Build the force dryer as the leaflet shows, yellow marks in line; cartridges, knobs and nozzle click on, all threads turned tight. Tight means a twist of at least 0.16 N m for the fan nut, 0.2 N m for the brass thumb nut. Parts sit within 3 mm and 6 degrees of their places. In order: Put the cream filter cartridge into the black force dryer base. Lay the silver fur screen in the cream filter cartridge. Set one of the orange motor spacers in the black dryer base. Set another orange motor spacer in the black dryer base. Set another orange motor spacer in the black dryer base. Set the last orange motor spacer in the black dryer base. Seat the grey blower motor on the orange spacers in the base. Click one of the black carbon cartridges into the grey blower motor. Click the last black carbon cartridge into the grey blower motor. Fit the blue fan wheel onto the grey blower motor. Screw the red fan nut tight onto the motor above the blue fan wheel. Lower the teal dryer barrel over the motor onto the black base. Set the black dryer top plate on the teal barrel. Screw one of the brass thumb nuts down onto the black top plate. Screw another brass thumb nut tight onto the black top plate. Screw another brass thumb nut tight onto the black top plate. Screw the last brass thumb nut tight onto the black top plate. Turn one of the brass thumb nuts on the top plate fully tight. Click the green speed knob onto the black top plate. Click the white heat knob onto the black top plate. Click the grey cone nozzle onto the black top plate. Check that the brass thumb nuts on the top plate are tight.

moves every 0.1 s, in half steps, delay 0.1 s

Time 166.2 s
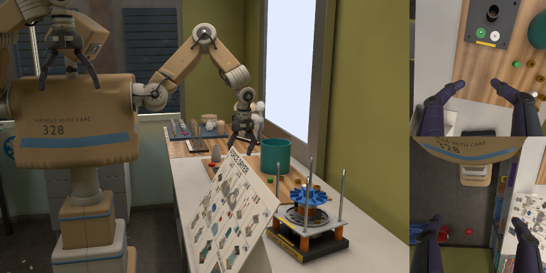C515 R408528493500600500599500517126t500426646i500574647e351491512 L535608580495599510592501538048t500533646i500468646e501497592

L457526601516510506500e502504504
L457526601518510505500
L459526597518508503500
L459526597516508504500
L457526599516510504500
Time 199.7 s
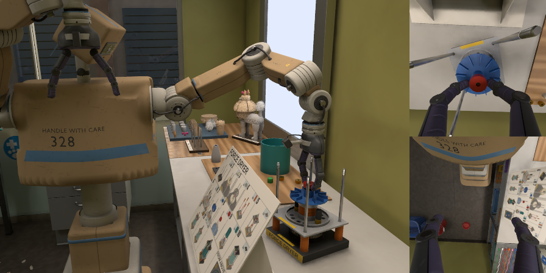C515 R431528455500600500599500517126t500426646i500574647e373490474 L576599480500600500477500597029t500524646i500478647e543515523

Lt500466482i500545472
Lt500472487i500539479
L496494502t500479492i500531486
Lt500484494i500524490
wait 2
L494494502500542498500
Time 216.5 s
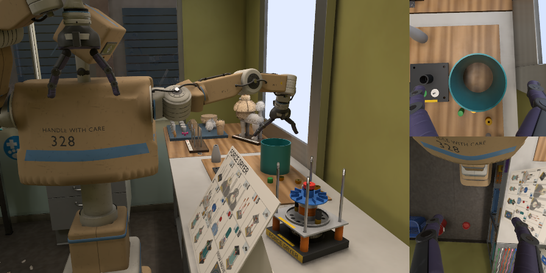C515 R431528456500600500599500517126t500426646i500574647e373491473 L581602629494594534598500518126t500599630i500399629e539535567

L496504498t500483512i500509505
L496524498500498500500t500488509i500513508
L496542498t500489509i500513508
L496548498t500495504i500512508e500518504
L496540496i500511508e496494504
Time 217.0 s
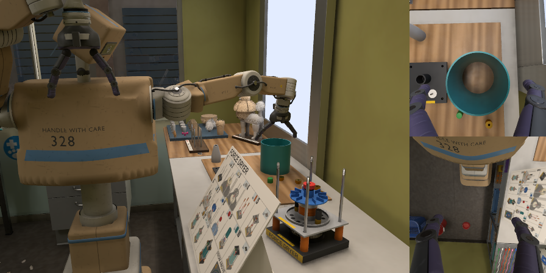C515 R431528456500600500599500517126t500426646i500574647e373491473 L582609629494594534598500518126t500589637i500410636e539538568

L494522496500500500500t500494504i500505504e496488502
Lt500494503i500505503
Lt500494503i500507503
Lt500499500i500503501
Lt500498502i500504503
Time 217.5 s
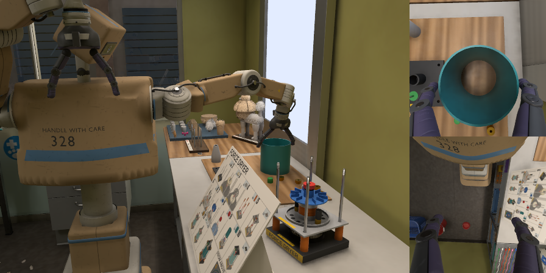C515 R431528456500600500599500517126t500426646i500574647e373491473 L581613628494594534598500518126t500580642i500420643e538536568

Li500502502
Lt500497502i500503502
Lt500495502i500506502
Lt500494503i500506502
Lt500497501i500506502
Lt500488504i500519506
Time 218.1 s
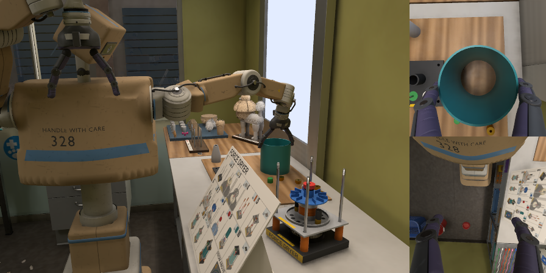C515 R431528456500600500599500517126t500426646i500574647e373491473 L581613628494594534598500518126t500576645i500426646e538536568

Lt500479506i500534507
Lt500476506i500539507
Lt500473507i500542506
Lt500473507
Li500542505
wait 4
L496498498
hold
L496500498
hold
hold
L497476476500494500500
L497452452500486500500
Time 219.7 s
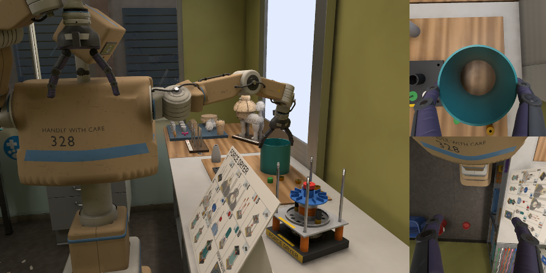C515 R431528456500600500599500517126t500426646i500574647e374491473 L582612626494594533598500520126t500575645i500427646e538534568

L492430434500480500500
L490418422498476500500
L490412418498474502500
L492412416498474502500
L494416418498474500500
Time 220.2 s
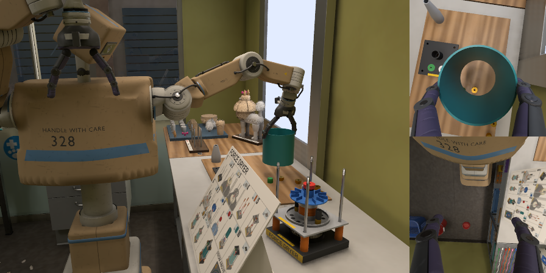C515 R431528456500600500599500517126t500426646i500574647e373491474 L581593607487594532592500539126t500575645i500427646e539519557

L492416418498474500500
L492416418498474500500
L492418420498474500500
L492416418500472500500
L492416418498472500500
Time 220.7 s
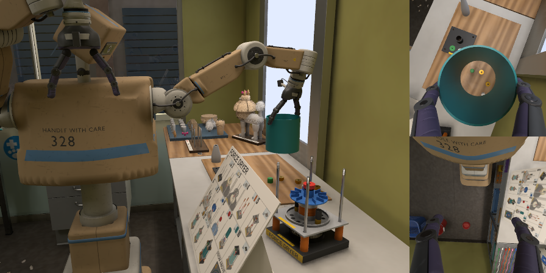C515 R431528455500600500599500517126t500426646i500574647e373490474 L580572586480594528581499559126t500575645i500427646e540510541

L494420416498474500500
L492424416498474500500
L491428412498472500500
L493432406498468500500e490490444
L493440402498468500500e485484452
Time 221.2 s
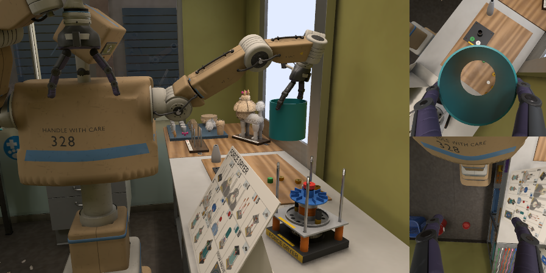C515 R431528455500600500599500517126t500426646i500574647e373490474 L580554562474594522564499577126t500575645i500427646e539508523

L491444398498468500500e485484458
L491452394498466500500e485488462
L493460392498466498500e479480475
L493470390500464498500e476474485
L491476392500464500500e478474497
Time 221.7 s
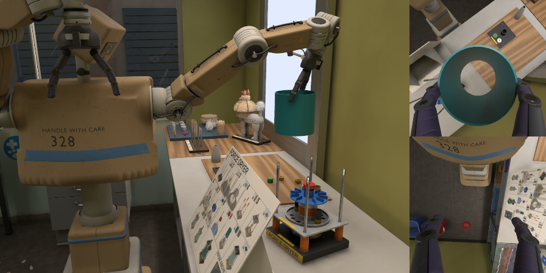C515 R431528455500600500599500517126t500426646i500574647e373491474 L579544534469594514538499592126t500575645i500427646e533502514

L491482392498464500500e486482504
L493488390496464498500e494490506
L493494388496464498500e502500506
L493496388498464498500e510510506
L491500388498464498500e516522494
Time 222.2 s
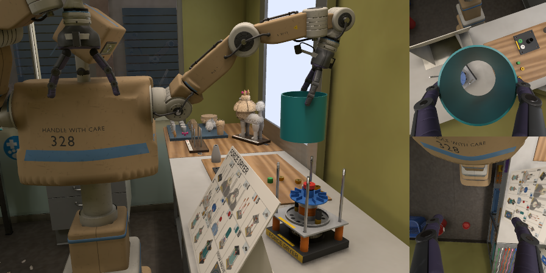C515 R431528455500600500599500517126t500426646i500574647e373490474 L577543504466594505508498600126t500575645i500427646e531499514

L493510394496466498500t500474506i500543505e517528481
L493534406496468500500
L494558420496472500500
L495576448498482500500
L495580474498490500500
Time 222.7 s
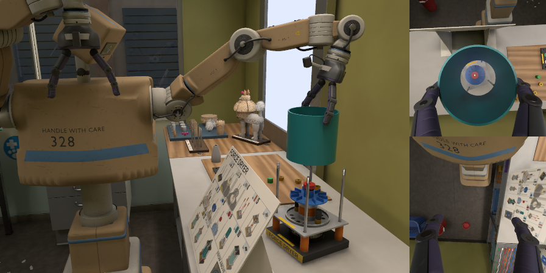C515 R431528455500600500599500517126t500426646i500574647e373490474 L577554481466594496483498599126t500574645i500427646e533503508

L496570492
L496558500
L496552502
L496552502
L496550502
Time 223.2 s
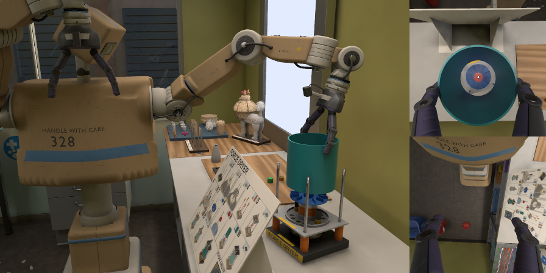C515 R431528456500600500599500517126t500426646i500574647e373490474 L577572480466594495482499598126t500574645i500427646e535505510

L498550502
L498548502
L496550504
L496548504
L496542502
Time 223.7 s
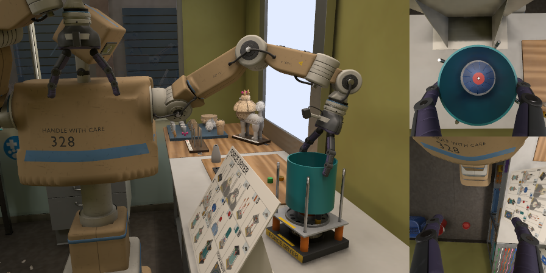C515 R431528455500600500599500517126t500426646i500574647e373490474 L577587480466594495482499598126t500574645i500427646e538510510

L496522502
L496504502
hold
hold
hold
hold
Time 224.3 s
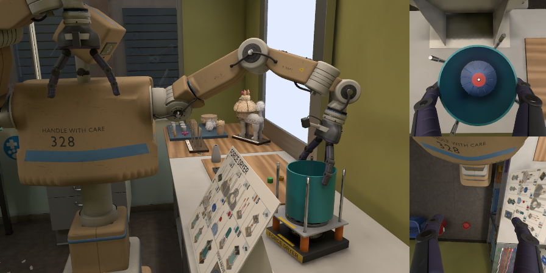C515 R431528455500600500599500517126t500426646i500574647e373490474 L577590480466594495482499598126t500574645i500427646e539511511

L496494504
hold
hold
hold
L494502504t500475506i500544505
L494508506
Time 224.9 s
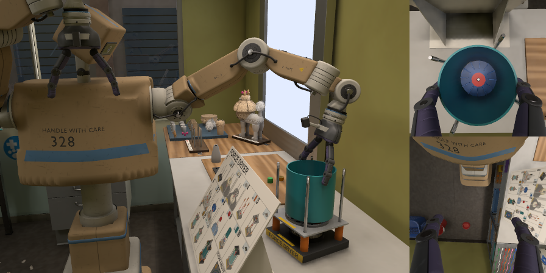C515 R431528455500600500599500517126t500426646i500574647e373490474 L577590480467594495482499598126t500574645i500427646e539511511

L494510504
L494510504
L496512502
L496510502
L496504502
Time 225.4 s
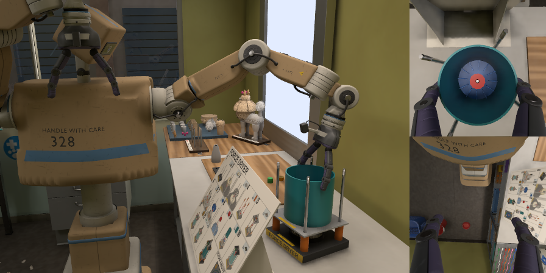C515 R431528455500600500599500517126t500426646i500574647e373490474 L576595481466594495482499598126t500574645i500427646e540512511

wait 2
L498498502
hold
L496500502t500482505i500533506
L496498502t500494502i500511503
L496496502t500501500i500499500
Lt500503499i500497500
L496492502t500493503i500509503
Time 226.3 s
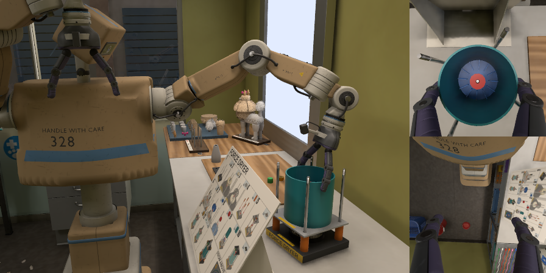C515 R431528455500600500599500517126t500426646i500574647e373491474 L576595481466594494482500598126t500577644i500425645e540512511

L496476504t500482505i500525506
L496462504t500473507i500540506
L494466502t500471506i500543505
L496482502i500543505
Li500542505
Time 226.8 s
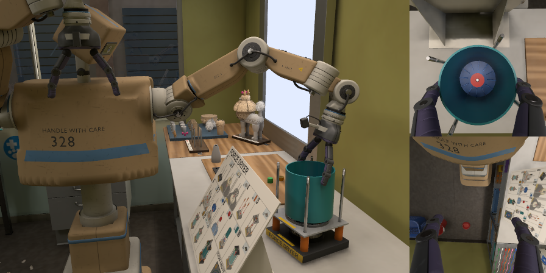C515 R431528456500600500599500517126t500426646i500574647e373490474 L576590481467594494482499598126t500574645i500427646e538510511

hold
hold
hold
L496492502
R496488502e508496498 L496484502e502496498
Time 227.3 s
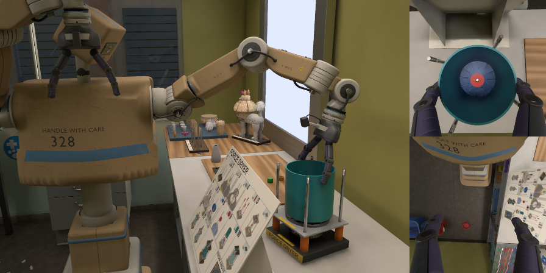C515 R431528455500600500599500517126t500426646i500574647e373490474 L576590481466594495482499598126t500574645i500427646e538510511

R496472504e508478498 L496468502e504482494
R496456504e508464500 L496452502e504470492
R496450502e508462498 L496446502e504470490
R496454502e508464500 L496452502e506474488
R496466502e504462502 L496464502e506478488
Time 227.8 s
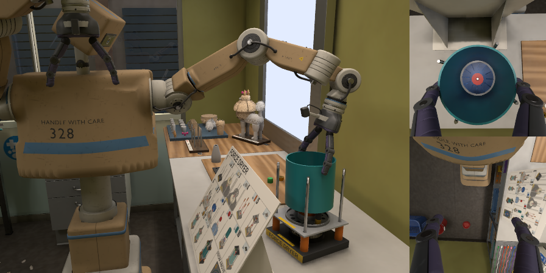C515 R431519456500600500599500517126t500426646i500574647e373481474 L576580481467594494482499598126t500574645i500427646e538502510

R496482502e504478502 L496480502e506494490
Le504506492
hold
hold
hold
